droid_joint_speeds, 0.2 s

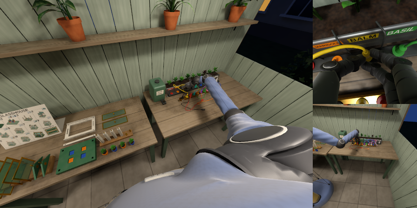R joints 24 46 -4 65 -54 -33 157, 889 -741 906, 55 -2 -83, -23 -96 -13, 0, tips 0 -9 174, 15 18 180, -15 2 174. Torso joints 920. Base. Camera 128 -41 1733, 61 -26 -75, -40 -92 0

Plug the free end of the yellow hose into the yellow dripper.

[0.01, -0.03, -0.02, -0.06, 0.06, 0.02, -0.06, 1.00, 0.000, 0.012, -0.005, 0.000, -0.011, -0.004, 0.000, -0.007, -0.002, 0.000, 0.000, 0.000, 0.00]
